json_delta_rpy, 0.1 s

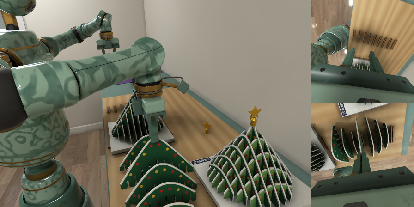R 442 -383 182, 0 -1 -100, 0 -100 1, 2. L 380 280 277, 0 0 -100, 100 0 0, 40. Base. Camera 347 -852 472, 20 90 -38, 97 -25 -8

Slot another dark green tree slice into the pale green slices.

{"right": {"position": {"x": 0.4, "y": 13.0, "z": 15.7}, "grip": 0.00}}
